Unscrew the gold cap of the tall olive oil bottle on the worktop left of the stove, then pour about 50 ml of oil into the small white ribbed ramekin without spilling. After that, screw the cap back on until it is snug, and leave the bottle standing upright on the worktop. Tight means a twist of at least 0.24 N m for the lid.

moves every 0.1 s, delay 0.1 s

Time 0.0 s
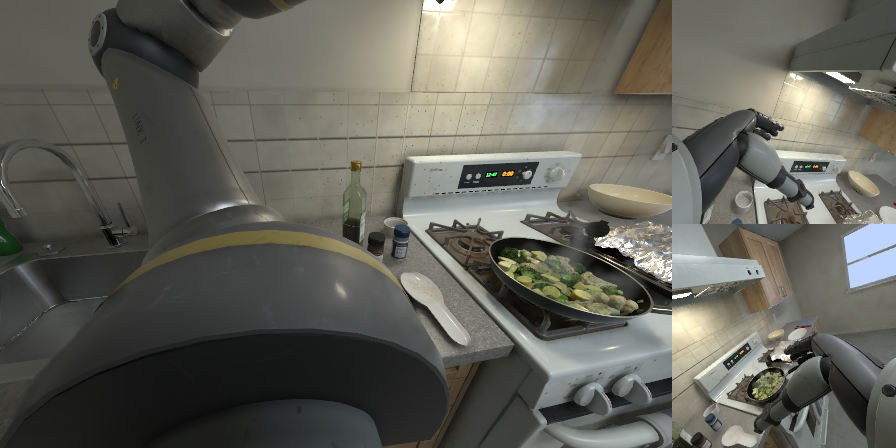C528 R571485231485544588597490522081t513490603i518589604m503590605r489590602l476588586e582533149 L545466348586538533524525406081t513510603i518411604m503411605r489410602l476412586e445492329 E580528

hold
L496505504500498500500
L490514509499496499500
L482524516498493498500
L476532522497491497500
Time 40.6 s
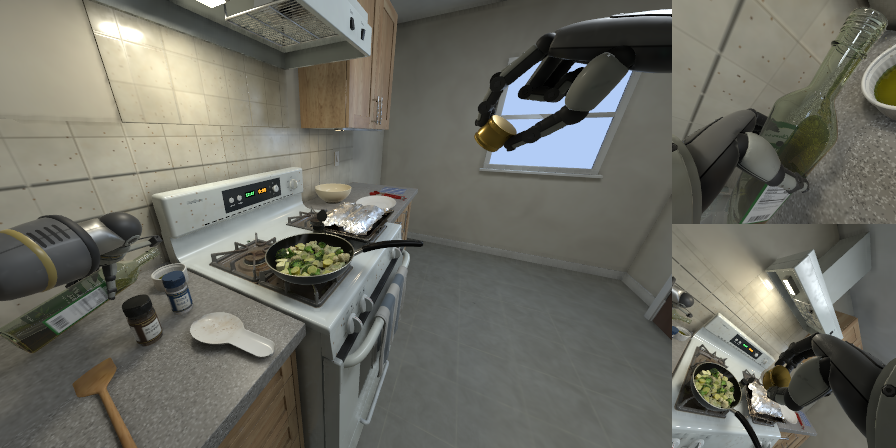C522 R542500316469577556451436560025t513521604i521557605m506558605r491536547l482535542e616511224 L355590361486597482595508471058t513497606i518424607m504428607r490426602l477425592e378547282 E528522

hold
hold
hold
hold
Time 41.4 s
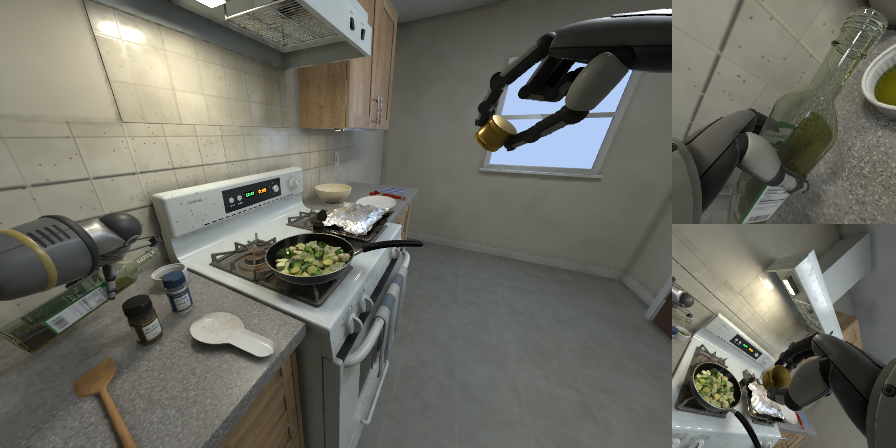C522 R542500316469577557451436560025t513521604i521557605m506558605r491536547l482535542e616511224 L355590361486597482595508471058t513497606i518424607m504428607r490426602l477425592e378547282 E528522

L496487504502505501500
L490475507504511501500
L485463509506516502500
L484456511508519503500
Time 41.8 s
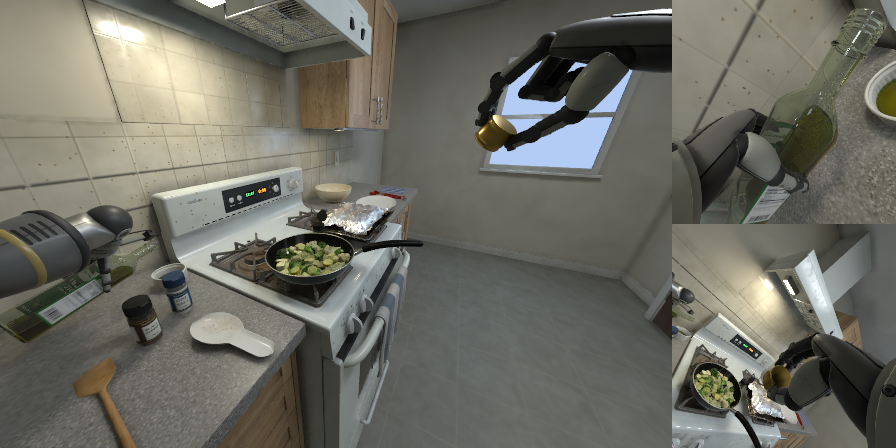C522 R542500316469577557451436560025t513521604i521557605m506558605r491536547l481535542e616511224 L351582364482598490590512458058t513497606i518424607m504428607r490426602l477425592e377547279 E528522

L488454511509521503500
L495456510510521502500e496507487
L504459509510521501500e497507488
L513462508510521500500e498507491
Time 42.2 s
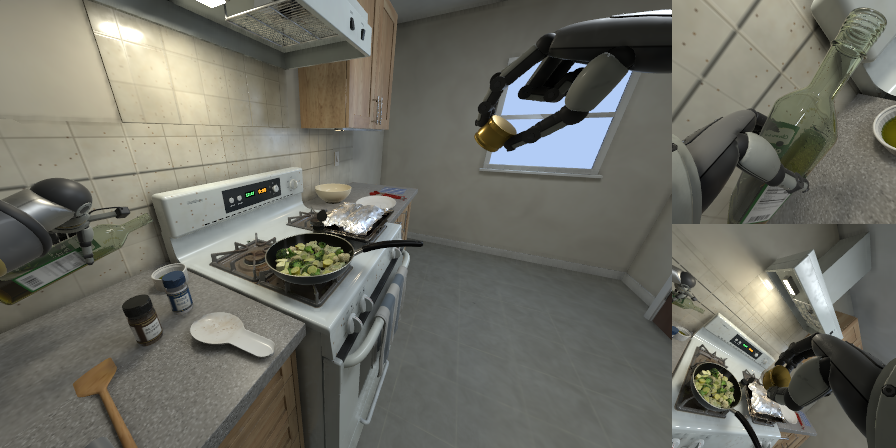C522 R542501317469577557451436560025t513521604i521557605m506558605r491536547l482535542e616511224 L349564370480597510573522435058t513497606i518424607m504428607r490426602l477425592e375550273 E528522

L524465507510521499500
L533468505510520499500
L543470502510520498500
L550473498509520496500
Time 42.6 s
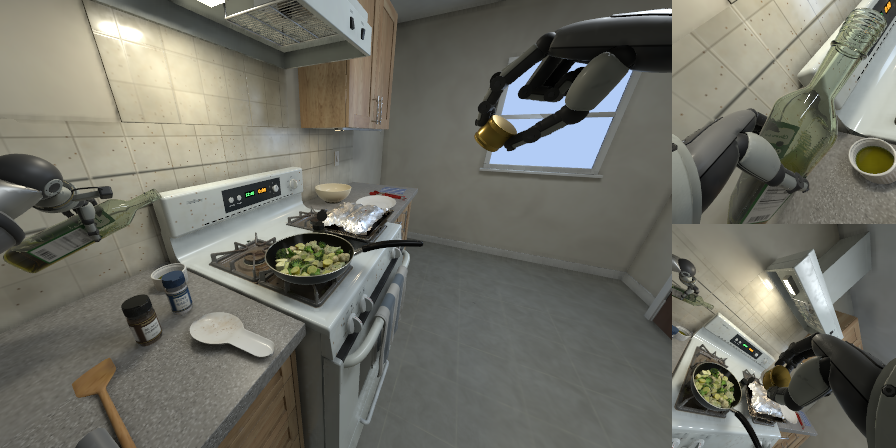C522 R542500316469577556451436560025t513521604i521557605m506558605r491536547l482535542e616511224 L362550372488595530551532420058t513497606i518424607m504428607r490426602l477425592e374552269 E528522

L556477496508519496500e500508496
L560481495507518496500
L561485494506517495500
L561487493505515495500
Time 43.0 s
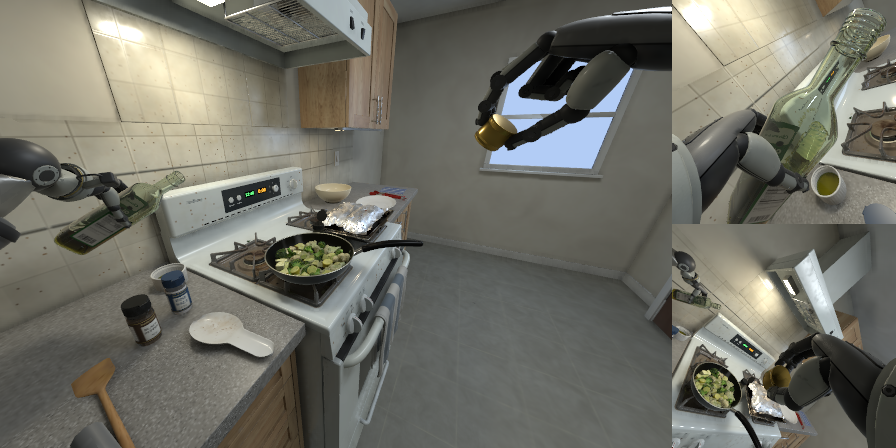C522 R542500316469577556451436560025t513521604i521557605m506558605r491536547l482535542e616511224 L387542371504591542531539413058t513497606i518424607m504429607r490426602l477425592e374554267 E528522

L561489491505514495500e501501504
L562491491504513495500e501502506
L561492491503513495500e502500509
L561493490503512495500
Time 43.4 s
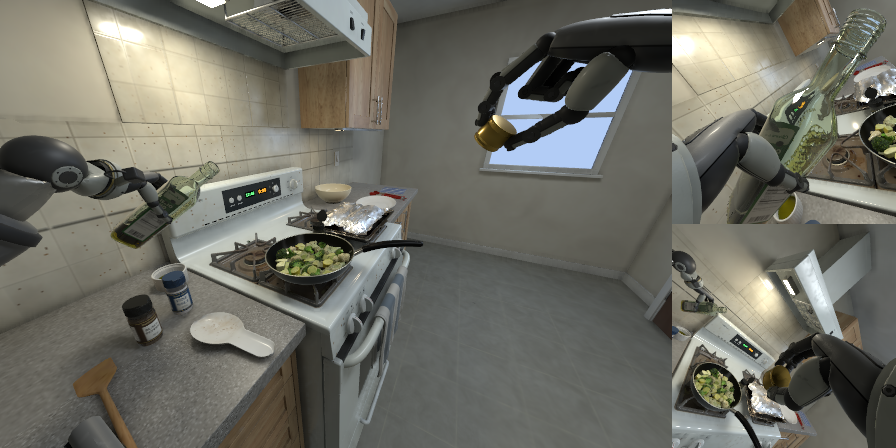C522 R542500316469577557451436560025t513521604i521557605m506558605r491536547l481535542e616511224 L414539368520587545517543411058t513497606i518424607m504429607r490426602l477425592e375555271 E528522

L562494489503512495500
L562494489503512495500
L561495488502511495500
L560497487502511496500
